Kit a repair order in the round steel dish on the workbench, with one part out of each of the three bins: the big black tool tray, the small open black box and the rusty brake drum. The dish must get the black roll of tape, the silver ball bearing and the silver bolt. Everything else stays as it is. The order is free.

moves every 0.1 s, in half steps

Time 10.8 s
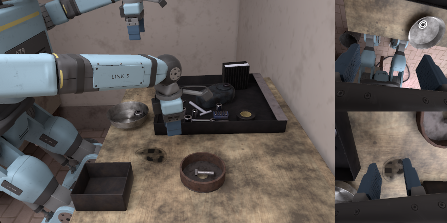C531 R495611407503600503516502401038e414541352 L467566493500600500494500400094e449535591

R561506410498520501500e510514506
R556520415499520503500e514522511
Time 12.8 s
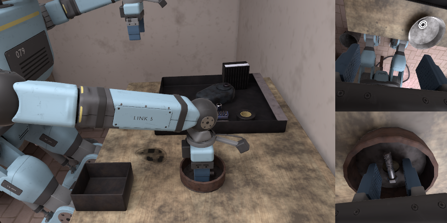C531 R513630381500600500496500400038e420553357 L467566493500600500494500400094e449535591

R500500500500500500500
hold
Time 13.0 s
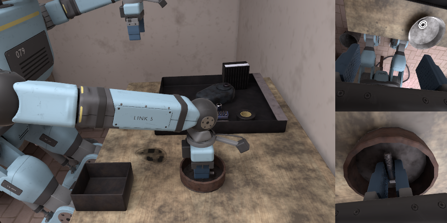C531 R513630381500600500496500400015e420553357 L467566493500600500494500400094e449535591

hold
hold
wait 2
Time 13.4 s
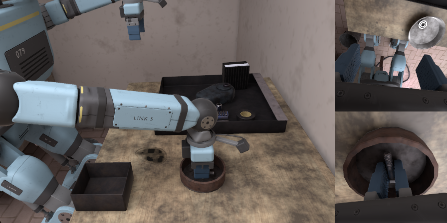C531 R513630381500600500496500400015e420553357 L467566493500600500494500400094e449535591

R500484500e500488500
R498462501e496474497
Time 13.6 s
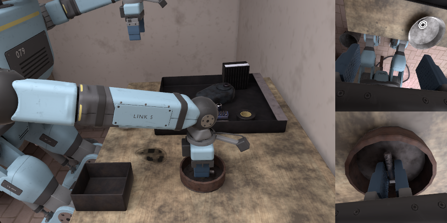C531 R513628381500600500496500400015e420552357 L468566493500600500494500400094e449535591

R492434511500496500500e489462492
R483420524500490500500
